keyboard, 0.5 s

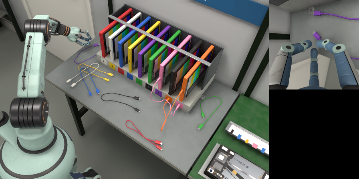R -299 1144 1289, 68 68 27, -63 73 -26, 13, tips 0 -14 147, 12 7 147, -12 7 147. Base. Camera 1205, -1 79 62, 100 1 0

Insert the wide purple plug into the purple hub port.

> d2 f26 w2
